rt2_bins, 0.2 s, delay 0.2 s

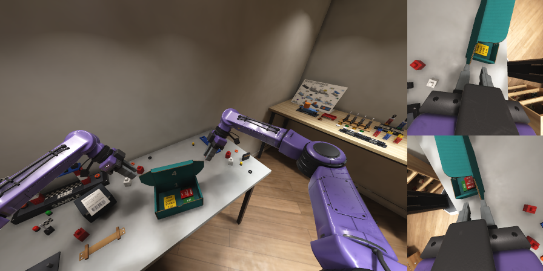R 587 -188 213, -10 52 -85, 98 -9 -17, 26. L 586 150 213, -10 -53 -85, -98 -9 17, 26. Base. Camera 135 -26 683, 77 -24 -58, -30 -95 0

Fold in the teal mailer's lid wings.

0 129 128 128 127 127 129 184 128 128 128 129 127 127 185 128 128 128
